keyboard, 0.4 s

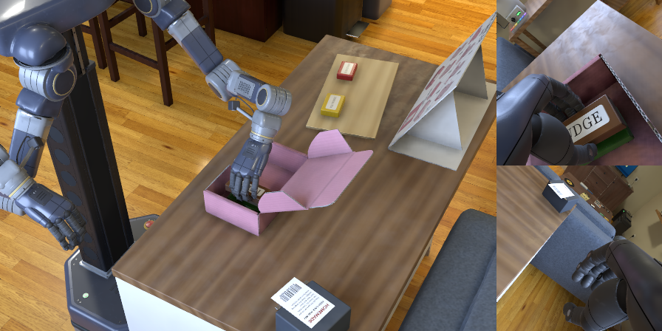R -425 1126 1022, 16 98 -7, 89 -17 -43, 29, tips 15 25 124, 21 69 125, 4 69 125, -13 70 122, -27 72 109. L -57 1257 1284, 0 100 0, 56 0 83, 40, tips 14 -18 125, 21 -72 125, 4 -73 125, -12 -73 121, -27 -69 109. Base. Camera 1320, -3 68 74, 100 4 0

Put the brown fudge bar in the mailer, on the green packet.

R> x1 L> f14 w1 x15
